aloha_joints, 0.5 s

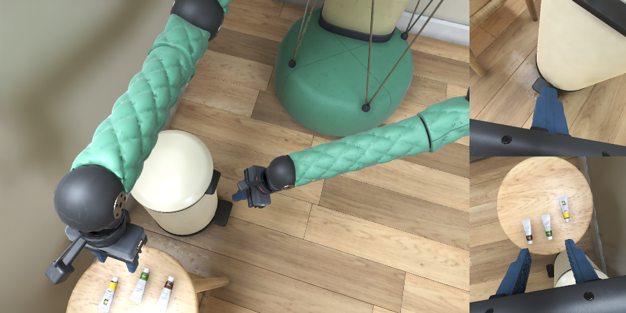R joints 42 17 -12 73 20 -96 6, 983 -356 652, 27 0 -96, 0 -100 0, 48. L joints 38 8 -82 65 45 -33 -5, 697 -224 273, 24 -54 -81, -91 -41 0, 0. Torso joints 520. Camera 1002 -130 1314, -38 -12 -92, -31 95 0
[0.665, 0.144, -1.429, 1.141, 0.778, -0.582, -0.091, 0.00, 0.733, 0.298, -0.210, 1.272, 0.356, -1.676, 0.106, 0.43, 0.520]

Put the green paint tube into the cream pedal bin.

[0.664, 0.145, -1.429, 1.144, 0.776, -0.585, -0.089, 0.00, 0.747, 0.299, -0.207, 1.285, 0.358, -1.704, 0.108, 0.43, 0.500]
